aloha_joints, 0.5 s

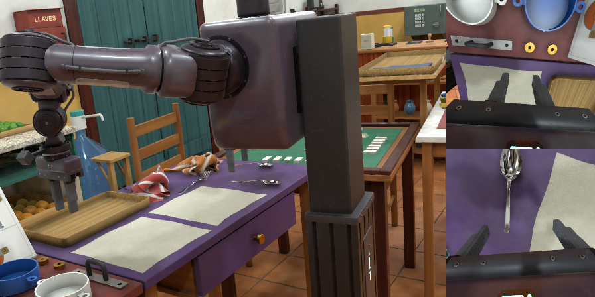R joints 8 92 -26 121 -74 -9 114, 329 -394 882, 0 -1 -100, -9 100 -1, 110. L joints 107 45 -115 102 -75 9 48, 482 220 952, 0 0 -100, 99 -15 0, 40. Torso joints 747. Base. Camera -419 1076 1341, 46 -85 -24, -89 -45 -11
[1.870, 0.787, -2.006, 1.789, -1.308, 0.152, 0.831, 0.36, 0.140, 1.599, -0.458, 2.111, -1.285, -0.153, 1.998, 1.00, 0.747, 0.000, 0.000, 0.000]

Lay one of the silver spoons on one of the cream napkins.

[1.880, 0.786, -2.011, 1.791, -1.308, 0.159, 0.832, 0.36, 0.640, 1.650, -0.983, 2.115, -1.258, -0.145, 2.017, 1.00, 0.744, 0.000, 0.000, 0.000]
